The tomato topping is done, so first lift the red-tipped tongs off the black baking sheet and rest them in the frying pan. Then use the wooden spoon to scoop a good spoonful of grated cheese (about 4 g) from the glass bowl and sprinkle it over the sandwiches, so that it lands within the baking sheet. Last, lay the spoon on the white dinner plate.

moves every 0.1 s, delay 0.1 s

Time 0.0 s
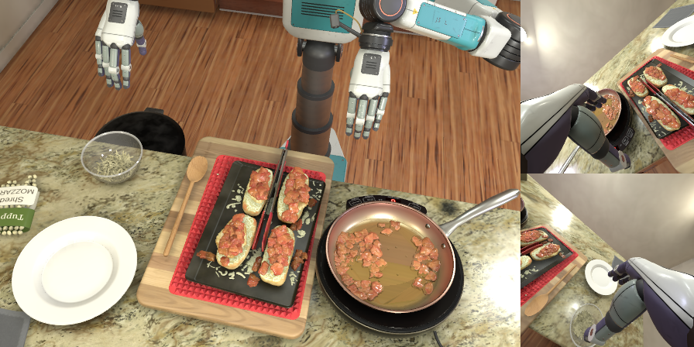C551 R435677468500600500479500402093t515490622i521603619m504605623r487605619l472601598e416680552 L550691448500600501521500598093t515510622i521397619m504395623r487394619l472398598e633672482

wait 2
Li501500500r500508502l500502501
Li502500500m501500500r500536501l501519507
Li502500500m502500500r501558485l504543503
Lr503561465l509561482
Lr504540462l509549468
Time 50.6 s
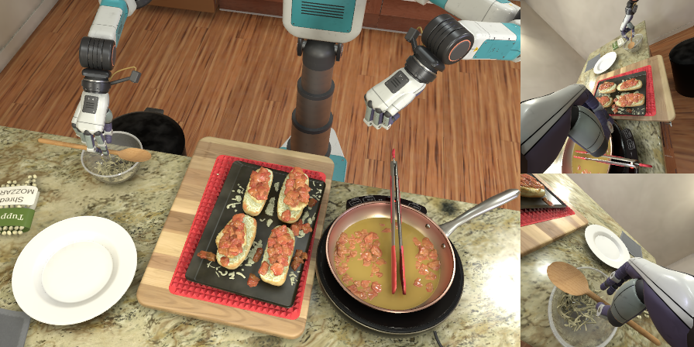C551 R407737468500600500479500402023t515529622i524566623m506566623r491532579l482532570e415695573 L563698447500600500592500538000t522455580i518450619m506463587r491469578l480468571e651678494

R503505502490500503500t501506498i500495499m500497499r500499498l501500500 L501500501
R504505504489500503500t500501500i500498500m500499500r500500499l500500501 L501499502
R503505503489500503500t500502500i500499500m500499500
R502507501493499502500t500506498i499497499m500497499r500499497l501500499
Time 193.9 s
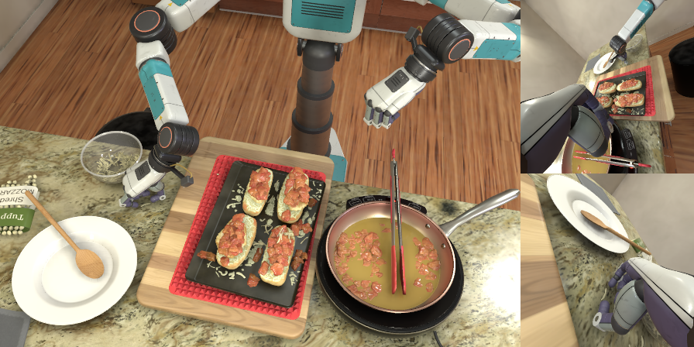C551 R430764441495600507407498462012t517526604i517570605m506536586r491531578l482532570e435699526 L563698447500600500592500538000t522455580i518450619m506463587r491469578l480468571e651678494

R501502499
hold
hold
Ri500499501
Rt500501500
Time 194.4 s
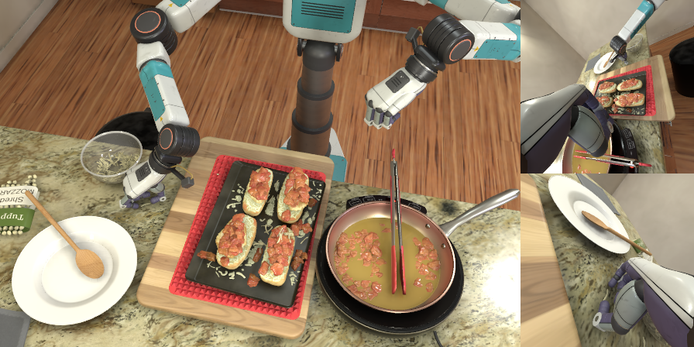C551 R430764441494600507407497462012t517526604i517570605m506536586r491531578l482532570e436699526 L563698447500600500592500539000t522455580i518450619m506463587r491469578l480468571e651678494

R500501502t500505500i500496500
hold
Ri500496500
Ri500496500
Rt500501500
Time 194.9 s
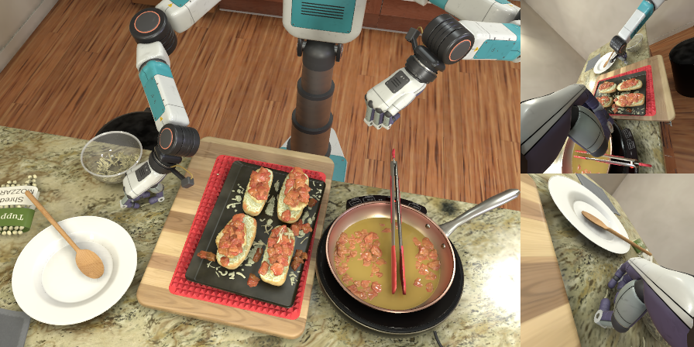C551 R430764441494600507407498462005t517531604i518566605m506536586r491531578l482532570e435699526 L563698447500600500592500539000t522455580i518450619m506463587r491469578l480468571e651678494

Rt500502500i500496499
Rt500502500i500496499
Rt500503500
Ri500496500
Rt500503500
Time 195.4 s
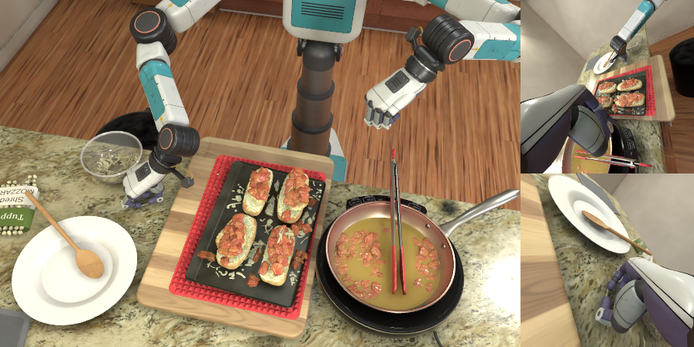C551 R430764441495600507407498462000t517534604i518562604m506536586r491531578l482532570e435699526 L563698447500600500592500539000t522455580i518450619m506463587r491469578l480468571e651678494

Ri500497500
R501500501t501503500i501496500
Rt501503500i501496499
Rt500503500i500496499 L499500500
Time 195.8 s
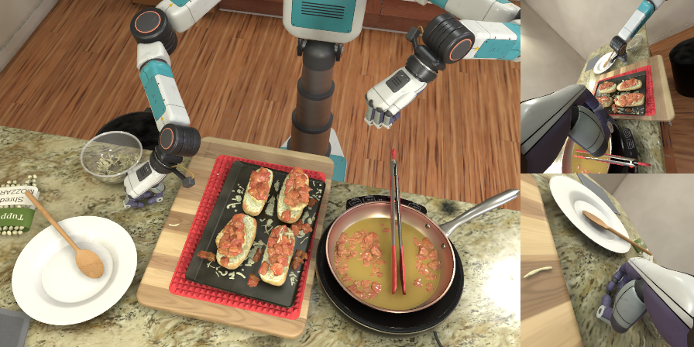C551 R431764441495600507407498462000t518537604i519557603m506536586r491531578l482532570e435699526 L563698447500600500592500539000t522455580i518450619m506463587r491469578l480468571e651678495

R499500501t500503500i500496499
Rt500503500i500496499
R499500500i501496499
Rt500502500i500498500
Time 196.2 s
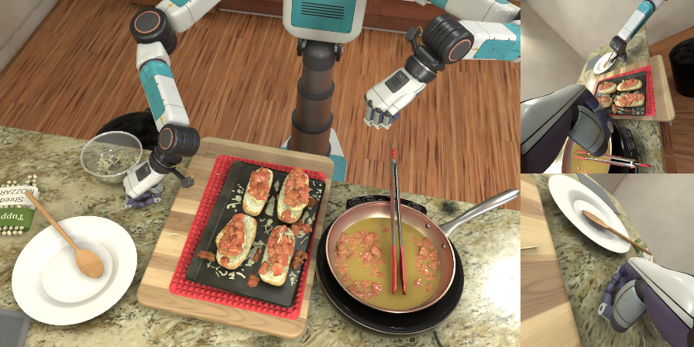C551 R430764441495600507407498462000t517540604i520553602m506536586r491531578l482532570e435699526 L563698447500600500592500538000t522455580i518450619m506463587r491469578l480468571e651678494

R501500500t500502500i500499500
Rt500503500
L500499500
R500500500
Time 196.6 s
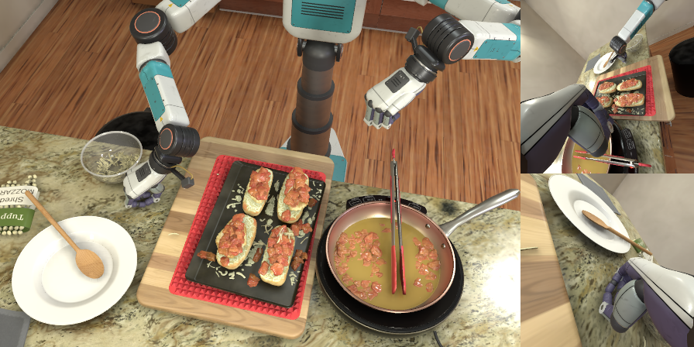C551 R430764441495600507407498462000t517542604i520553603m506536586r491531578l482532570e435699526 L563698447500600500592500539000t522455580i518450619m506463587r491469578l480468571e651678494

Rt501500499i501497498m500500499r500500499l501500500
Rm501499496r500499496l501500497
Rm501498496l501499497
Rm500498496r500499496l501499497
Rm500499496r500499496l501500497
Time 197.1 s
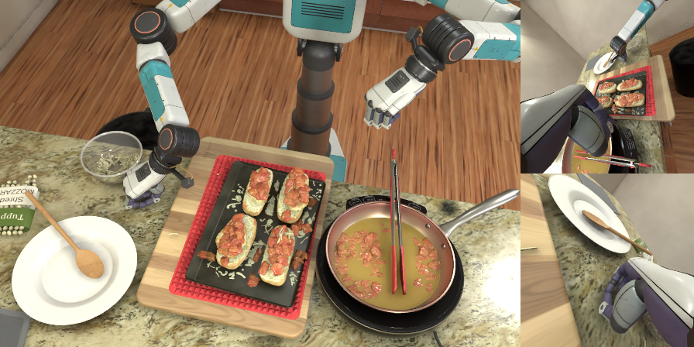C551 R430764441495600507407498462000t517541603i520552602m507534582r492531575l482531567e435699526 L563698447500600500592500539000t522455580i518450619m506463587r491469578l480468571e651678494

Rr500499496
Rm500500497r500499496l501500498
Rr500500497
Rt500502499i500498499
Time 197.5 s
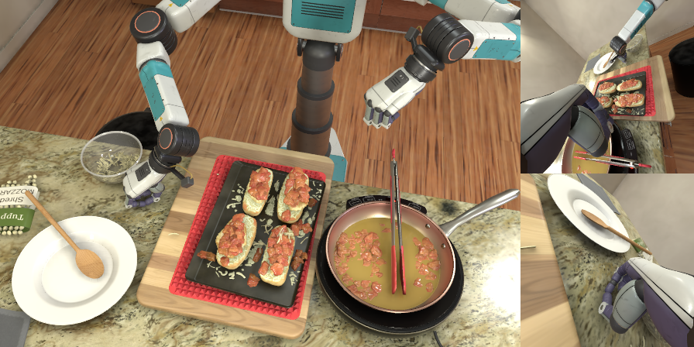C551 R430764442495600507407498462000t518540603i520552602m506534579r492530572l483531564e435699526 L563698448500600500592500538000t522455580i518450619m506463587r491469578l480468571e651678494

R501500499
hold
hold
hold
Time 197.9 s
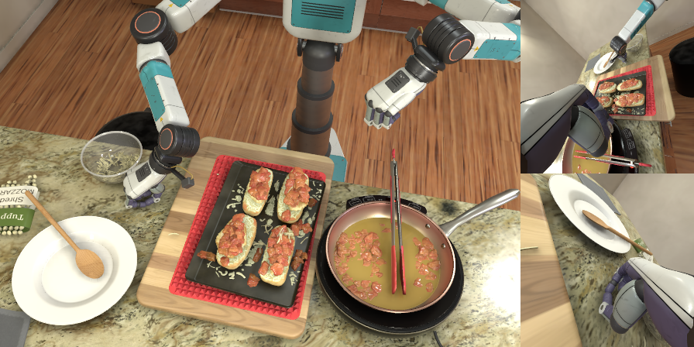C551 R430764441495600507408498462000t517541603i520552602m506534578r492530571l483531563e436699526 L563698447500600500592500539000t522455580i518450619m506463587r491469578l480468571e651678494

hold
L499500501
hold
hold
hold
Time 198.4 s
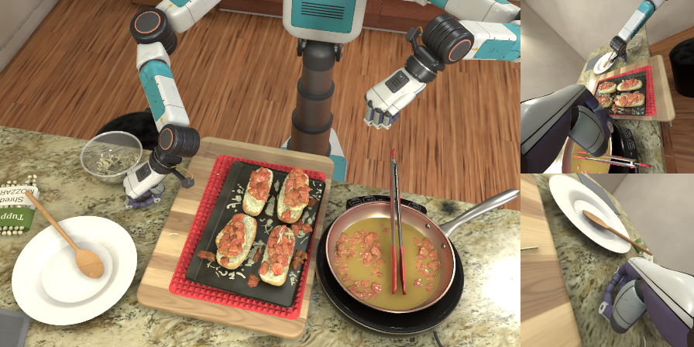C551 R430764441495600507407498462000t517541603i520552602m506534578r492530571l483531563e435699526 L563698447500600500592500539000t522455580i518450619m506463587r491469578l480468571e651678494

hold
hold
hold
hold
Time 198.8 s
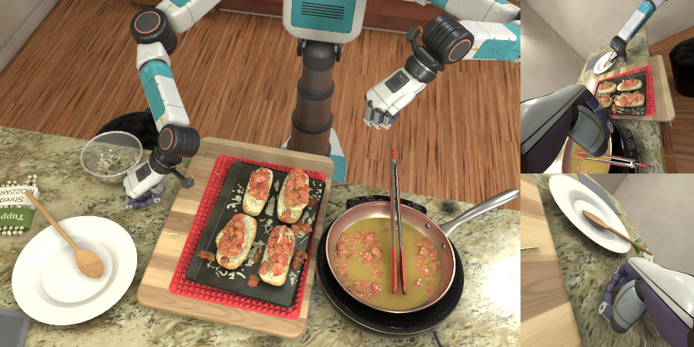C551 R430764441495600507407498462000t517541603i520552602m506534578r492530571l483531563e435699526 L563698447500600500592500539000t522455580i518450619m506463587r491469578l480468571e651678494

hold
R500499501
hold
hold
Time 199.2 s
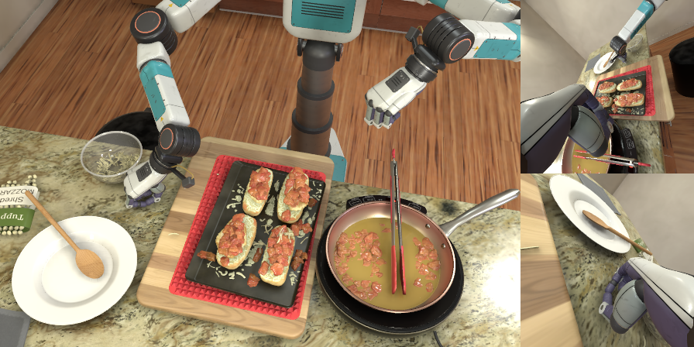C551 R431764441495600507408498462000t517541603i520552602m506534578r492530571l483531563e435699526 L563698448500600500592500539000t522455580i518450619m506463587r491469578l480468571e652678495

Ri500499499
Rt500501500 L500499500
hold
hold
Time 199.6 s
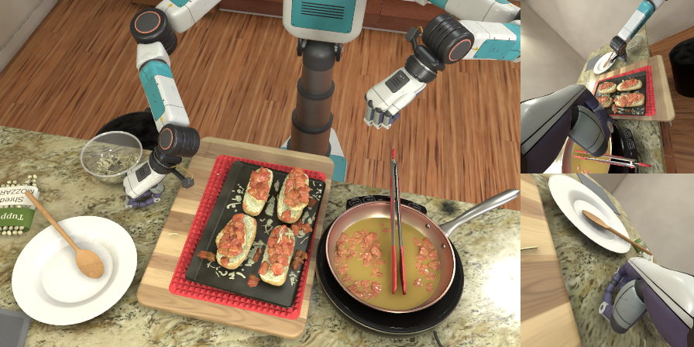C551 R430764441495600507407498462000t517540603i520552602m506534578r492530571l483531563e435699526 L563698447500600500592500538000t522455580i518450619m506463587r491469578l480468571e651678494

Rt501502499i501498499
hold
Ri500498499
hold
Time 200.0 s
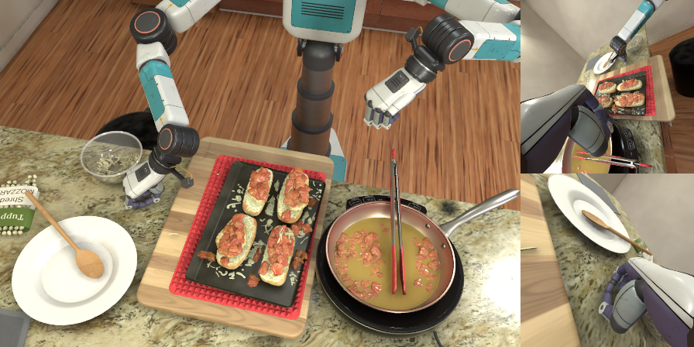C551 R430764441495600507407498462000t518540603i520552602m506534578r492530571l483531563e435699526 L563698447500600500592500538000t522455580i518450619m506463587r491469578l480468571e651678494

hold
hold
hold
hold
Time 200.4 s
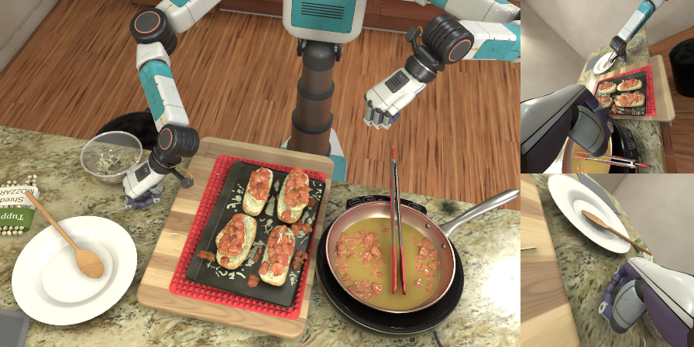C551 R430764441495600507407498462000t518540603i520552602m506534578r492530571l483531563e435699526 L563698447500600500592500538000t522455580i518450619m506463587r491469578l480468571e651678494

hold
hold
Rt500501499
hold
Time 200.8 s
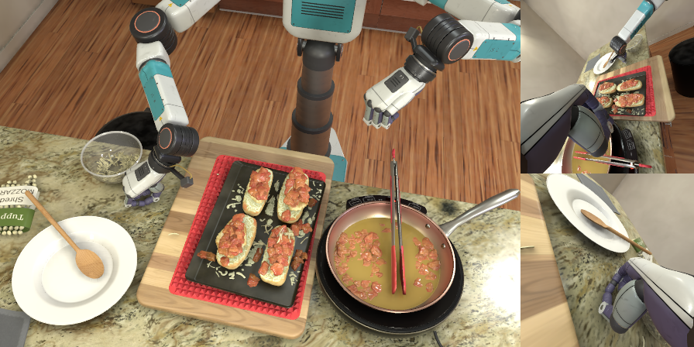C551 R430764442495600507407498462000t518540603i520552602m506534578r492530571l483531563e435699527 L563698447500600500592500538000t522455580i518450619m506463587r491469578l480468571e651678494

R502500499
hold
hold
hold
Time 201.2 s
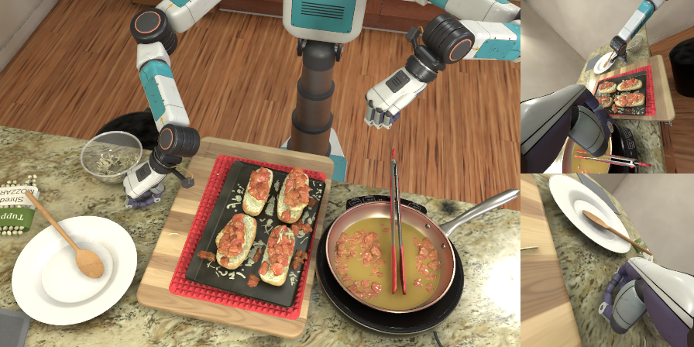C551 R430764441495600507408498462000t517540603i520552602m506534578r492530571l483531563e435699526 L563698447500600500592500539000t522455580i518450619m506463587r491469578l480468571e651678495

hold
Rt500502500 L499500501
hold
hold
hold
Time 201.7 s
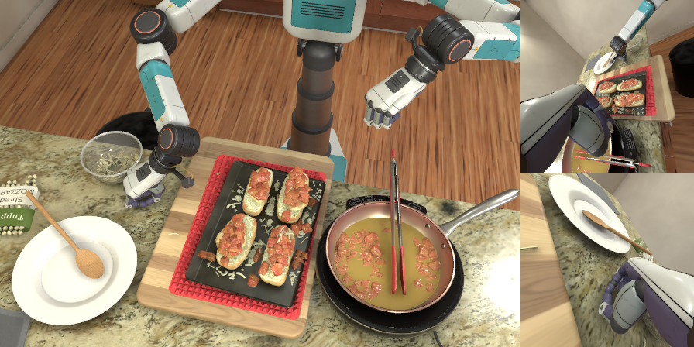C551 R430764441495600507407498462000t517540603i520552602m506534578r492530571l483531563e435699526 L563698447500600500592500539000t522455580i518450619m506463587r491469578l480468571e651678494

hold
R499500500
hold
Rt501502499
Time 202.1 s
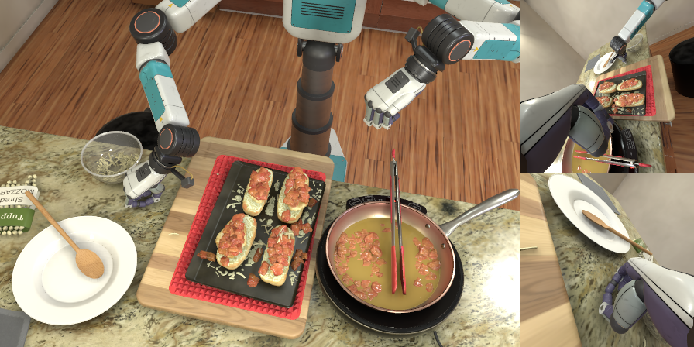C551 R430764441495600507407498462000t517540603i520552602m506534578r492530571l483531563e435699526 L563698447500600500592500539000t522455580i518450619m506463587r491469578l480468571e651678495

L500499501
R501500500
R500500500t500501499
Ri500499499
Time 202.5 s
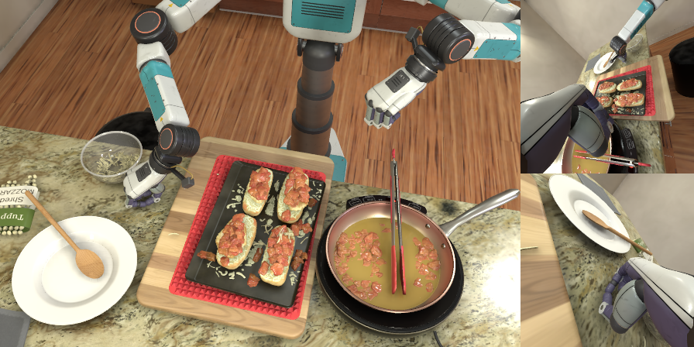C551 R430764441495600507407498462000t517541603i520552602m506534578r492530571l483531563e435699526 L563698447500600500592500539000t522455580i518450619m506463587r491469578l480468571e651678495

hold
hold
hold
hold
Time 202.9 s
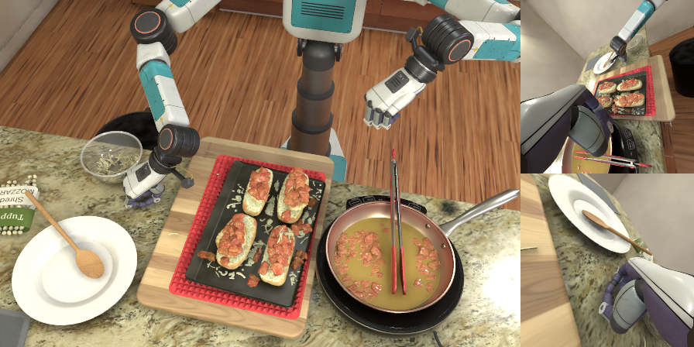C551 R430764441495600507407498462000t517540603i520552602m506534578r492530571l483531563e435699526 L563698447500600500592500538000t522455580i518450619m506463587r491469578l480468571e651678494

Ri500498499
Rt500502499
hold
hold
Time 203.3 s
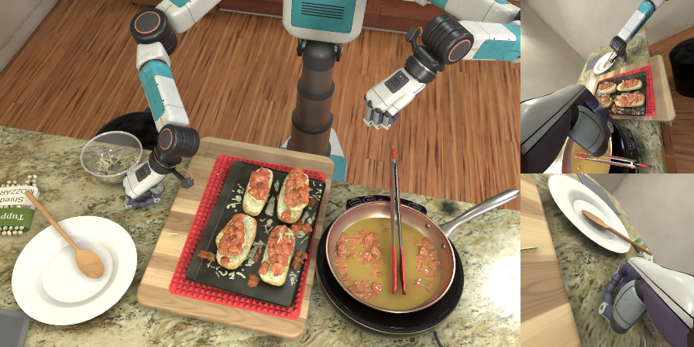C551 R430764441495600507407498462000t517540603i520552602m506534578r492530571l483531563e435699526 L563698447500600500592500538000t522455580i518450619m506463587r491469578l480468571e651678494

hold
Rt501502500
R501499501 L501499502
R501499500
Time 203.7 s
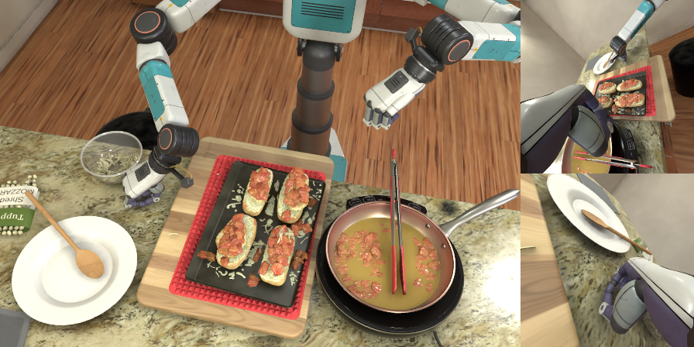C551 R430764442495600507407498462000t517540603i520552602m506534578r492530571l483531563e435699527 L563698447500600500592500538000t522455580i518450619m506463587r491469578l480468571e651678494

R502491498t500497502i499503501m500500502r499500500l500500502
R502480498t499487504i498516504m500501505r500501503l500500503
R502470498t497478504i496523504m500502507l500501506
R502463499i497522503m500502507r500501503
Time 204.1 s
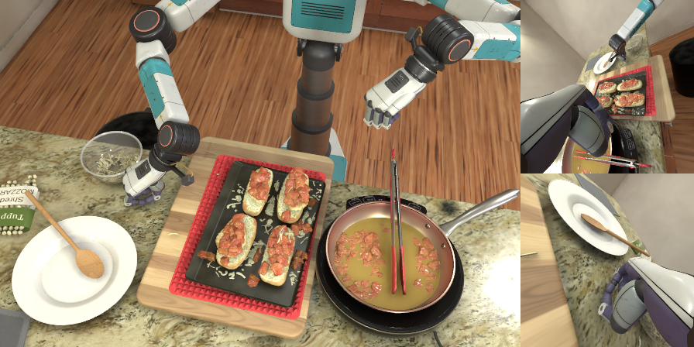C551 R431758441495600507408498462000t517533606i519561605m507534581r492530573l482531565e434696526 L563698447500600500592500539000t522455580i518450619m506463587r491469578l480468571e651678494

R504460501500499500500t499487501i498515501m500501503r499501503l500502505e494481499
R504459503500498500500t500494499m500501502l500501502
R505458509500494500500t501497499r500500502l500501502
R507459515500489500500
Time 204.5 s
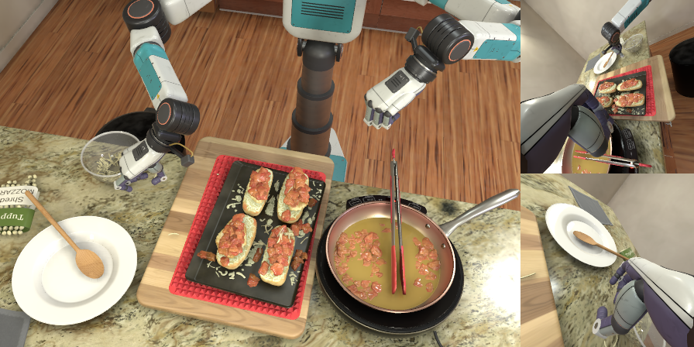C551 R432741441494600507409498459026t515517608i516580607m507536586r491532577l482532570e430689528 L563698447500600500592500539000t522455580i518450619m506463587r491469578l480468571e651678494

R508460521500486500500
R510462524501485500500
R510464525501484500500e483482525
R510465525500484499500
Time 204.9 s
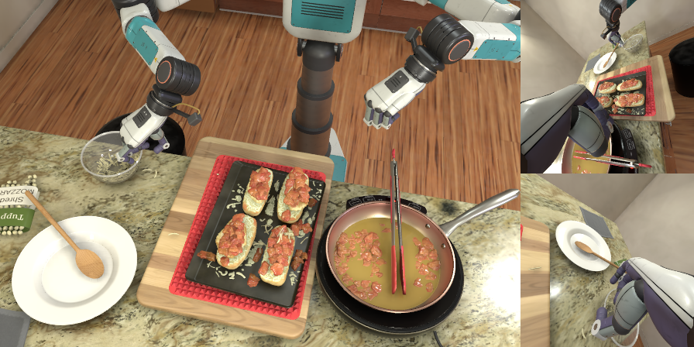C551 R436723450492600506420497441027t516516607i516580607m507536587r492531578l482532570e422681539 L563698447500600500592500538000t522455580i518450619m506463587r491469578l480468571e651678494

R510465525500485499500
R509466523500485500500
R507474517501488500500 L500500499
R504482512501492500500 L500500499
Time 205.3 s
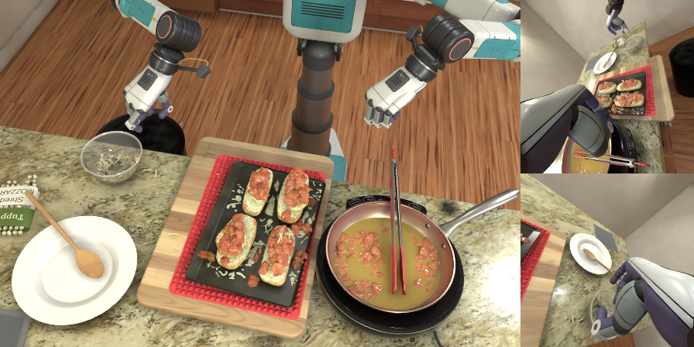C551 R441708461491600503436497423027t516516607i516580607m507537587r492531578l482532570e417676549 L563698448500600500592500539000t522455580i518450619m506463587r491469578l480468571e651678495

R502491507
hold
hold
R501499500
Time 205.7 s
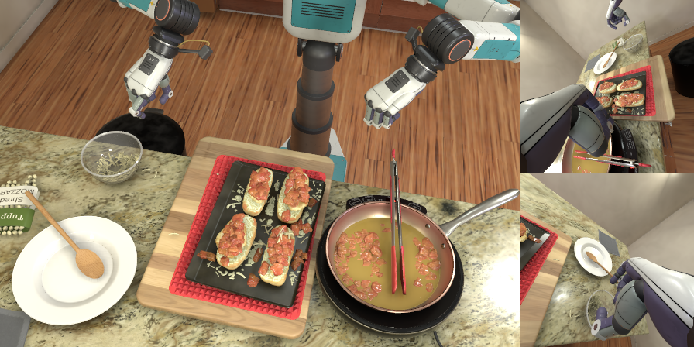C551 R441705463491600503440497420027t516516607i516580607m507537587r492531578l482532570e417676550 L563698447500600500592500538000t522455580i518450619m506463587r491469578l480468571e651678494

R501499501500499500500
hold
R500500500
hold
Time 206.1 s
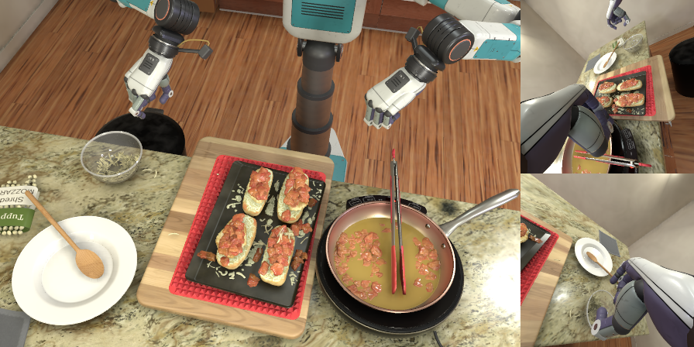C551 R441705463491600503440497420027t516516607i516580607m507537587r492531578l482532570e417676550 L563698447500600500592500538000t522455580i518450619m506463587r491469578l480468571e651678494

hold
hold
hold
hold
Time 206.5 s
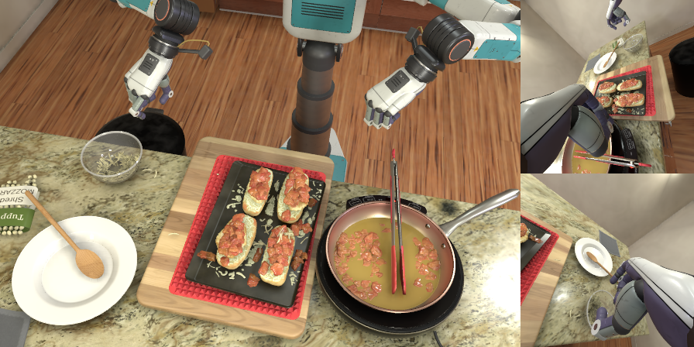C551 R441705463491600503440497420027t516516607i516580607m507537587r492531578l482532570e417676550 L563698447500600500592500539000t522455580i518450619m506463587r491469578l480468571e651678494

hold
hold
hold
hold
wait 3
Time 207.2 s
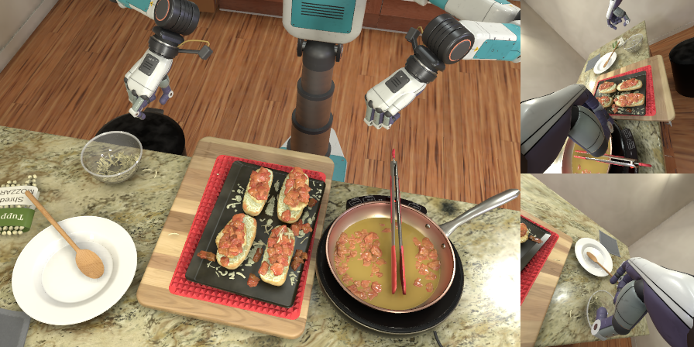C551 R441705463491600504440497420027t516516607i516580607m507537587r492531578l482532570e417676550 L563698447500600500592500538000t522455580i518450619m506463587r491469578l480468571e651678494

hold
hold
R501500499
hold
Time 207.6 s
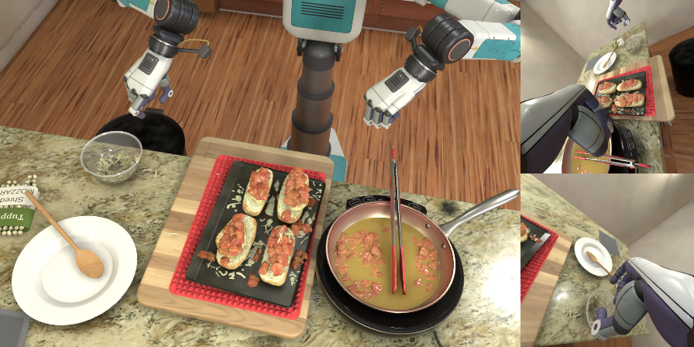C551 R441705463491600503440497420027t516516607i516580607m507537587r492531578l482532570e417676550 L563698447500600500592500538000t522455580i518450619m506463587r491469578l480468571e651678494

hold
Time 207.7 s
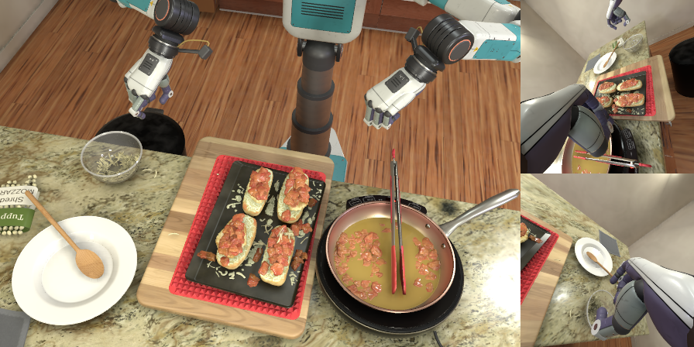C551 R441705463491600503440497420027t516516607i516580607m507537587r492531578l482532570e417676550 L563698447500600500592500539000t522455580i518450619m506463587r491469578l480468571e651678494

hold
hold
L499500501
hold
hold
L500499500
R500499500
done
